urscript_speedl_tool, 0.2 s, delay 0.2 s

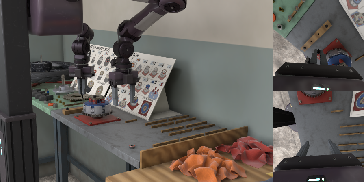R -51 377 1565, 0 100 0, 84 0 55, 66. L -255 401 1853, 0 100 0, 96 0 -28, 9. Base. Camera 508, 0 21 98, 100 0 0

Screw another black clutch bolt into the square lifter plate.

speedl(in_tool([0.000, 0.000, 0.000, 0.00, 0.00, 0.00]), a=5) # right
rq_move(103) # right
speedl(in_tool([-0.064, 0.056, -0.076, -0.02, 0.03, -1.83]), a=5) # left
rq_move(255) # left
set_base([0.000, 0.000, 0.00])
